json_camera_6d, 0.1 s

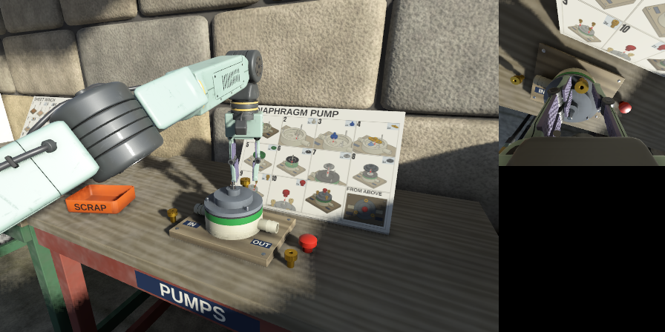R -10 16 696, 1 95 32, 100 2 -9, 36. Base. Camera 372, -1 -95 -33
{"arm": {"position": [-0.010, 0.016, 0.696], "rotation": [0.090, -0.322, 0.943, 0.996, 0.021, -0.088], "gripper": 0.036}, "base": [0.000, 0.000, 0.000]}

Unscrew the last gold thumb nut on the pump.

{"arm": {"position": [-0.010, 0.023, 0.698], "rotation": [0.085, -0.323, 0.942, 0.996, 0.019, -0.083], "gripper": 0.036}, "base": [0.000, 0.000, 0.000]}
